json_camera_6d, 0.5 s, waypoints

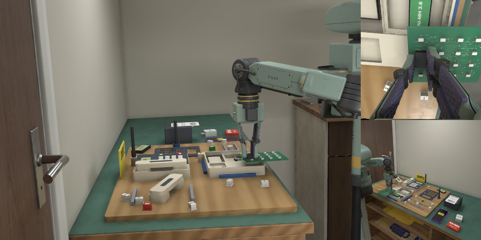R 208 94 1389, 5 98 17, 99 -6 9, 17. Base. Camera 436, -5 -98 -18
{"arm": {"position": [0.208, 0.094, 1.389], "rotation": [-0.103, -0.169, 0.980, 0.994, -0.063, 0.093], "gripper": 0.017}, "base": [0.000, 0.000, 0.000]}

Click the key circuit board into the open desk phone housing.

{"arm": {"position": [0.197, 0.081, 1.463], "rotation": [0.757, -0.156, 0.635, 0.652, 0.107, -0.751], "gripper": 0.000}, "base": [0.000, 0.000, 0.000]}
